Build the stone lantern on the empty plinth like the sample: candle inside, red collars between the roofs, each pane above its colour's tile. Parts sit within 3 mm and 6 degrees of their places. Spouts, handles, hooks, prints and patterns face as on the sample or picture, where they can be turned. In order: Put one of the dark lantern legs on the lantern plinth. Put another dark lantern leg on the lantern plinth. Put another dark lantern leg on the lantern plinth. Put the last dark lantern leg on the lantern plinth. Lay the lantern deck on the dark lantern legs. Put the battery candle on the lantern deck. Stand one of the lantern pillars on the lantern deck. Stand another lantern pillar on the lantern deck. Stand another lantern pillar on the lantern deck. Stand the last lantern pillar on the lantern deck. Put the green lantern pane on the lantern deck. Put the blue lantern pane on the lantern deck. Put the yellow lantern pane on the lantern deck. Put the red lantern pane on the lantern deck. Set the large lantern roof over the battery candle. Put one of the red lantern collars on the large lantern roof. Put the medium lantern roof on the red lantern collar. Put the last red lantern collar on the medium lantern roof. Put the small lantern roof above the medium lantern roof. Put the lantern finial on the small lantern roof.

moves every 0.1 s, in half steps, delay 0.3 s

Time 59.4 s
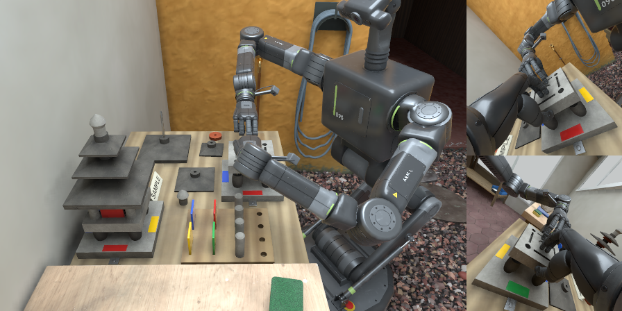C535 R513648481501589455501455411039t515519624i524573625m506574626r490540566l478539560e518602600 L512648454499590544502544410037t514480624i524428626m506427625r490460566l479461559e577641386

R502496490498498500500t501529493m500497499 L506496514504500500500t503473493
R502500490 L508500514504498500500
R504510490498498502500m500497500 L510512514t503473494
R504520490t502529493 L508520512
R504522492 L506524512
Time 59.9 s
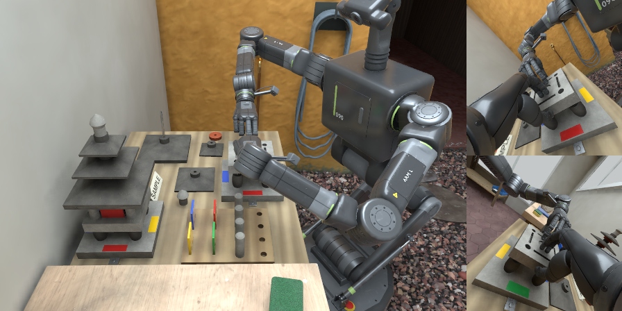C535 R513649481502589455501455411039t514519624i524573625m506572625r490540566l478539560e517602600 L512649455499590544503544410038t514480624i524428626m506427625r490460566l479461559e577641386

R502518492t503529493 L504518512t503473494
R502508492 L504510514
R502506490498498500500
L504504514502502500500t504474494m500501500
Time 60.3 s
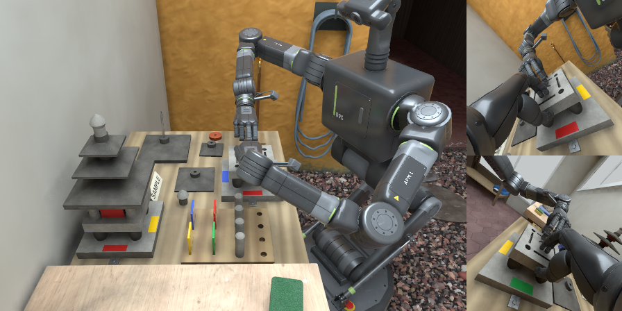C535 R513653481501589455502455411039t514518625i524573625m506572625r490540566l478539560e517603599 L513653455499590544503544410038t514481625i524428626m506427625r490460566l479461559e579644386

hold
R502504490
Rt503523495i500504500m500502500 Lt504478495i500496500m500497501
R504506490t503516497i500510500m500509500 L504504512t504481495i499492499m500494500
